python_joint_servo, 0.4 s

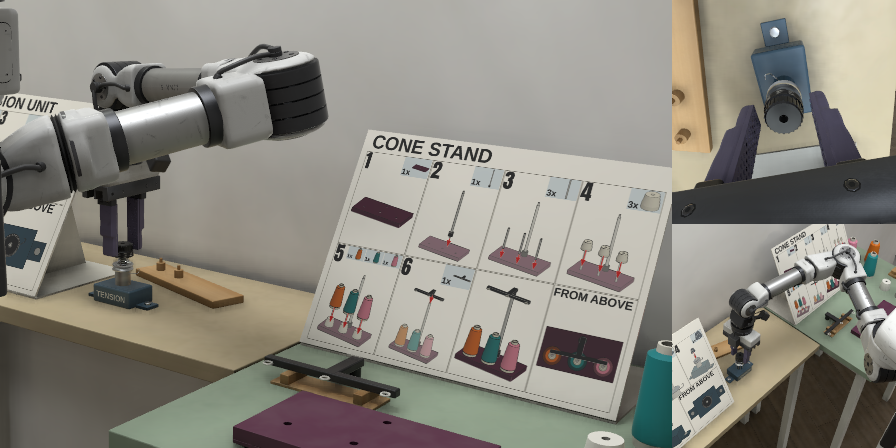R joints 39 103 -89 118 -79 85 -13, 642 151 85, 1 0 -100, -100 -3 -1, 40. Torso joints 534. Camera -497 -917 479, 83 52 -23, 54 -84 4
arm.servo_j([0.682, 1.793, -1.558, 2.059, -1.373, 1.477, -0.234])
arm.gripper.move(0.040)
torso.move(0.534)

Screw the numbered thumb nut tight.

arm.servo_j([0.721, 1.859, -1.440, 2.032, -1.261, 1.554, -0.276])
arm.gripper.move(0.050)
